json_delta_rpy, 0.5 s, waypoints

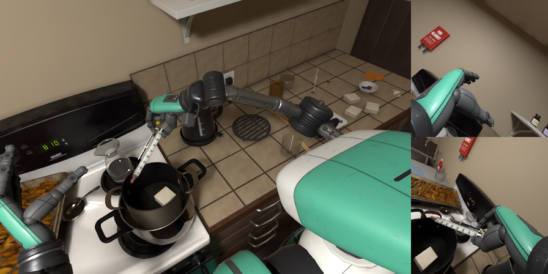R 504 192 345, 23 30 -93, 70 61 37, 11, tips 18 28 124, 15 62 125, 6 46 62, -10 44 55, -22 42 50. L 371 416 497, 75 -64 17, -53 -73 -43, 96, tips 15 12 123, 21 -106 124, 4 -106 125, -13 -107 122, -28 -104 102. Camera -6 273 794, 65 -28 -71, -49 -87 -10

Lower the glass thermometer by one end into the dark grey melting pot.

{"right": {"position": {"x": -8.7, "y": 4.9, "z": -40.0}, "rotation": {"roll": -3.8, "pitch": 0.1, "yaw": 6.5}, "grip": 0.00, "thumb": {"thumb_x": 0.0, "thumb_y": 18.0, "thumb_z": -6.0}, "index": {"index_x": 3.1, "index_y": -17.7, "index_z": -6.2}, "middle": {"middle_x": 0.0, "middle_y": -0.6, "middle_z": 1.6}, "ring": {"ring_x": 0.5, "ring_y": -0.5, "ring_z": 0.6}, "little": {"little_x": 0.3, "little_y": -0.1, "little_z": -0.3}}, "left": {"position": {"x": 0.2, "y": 0.2, "z": -0.1}}}
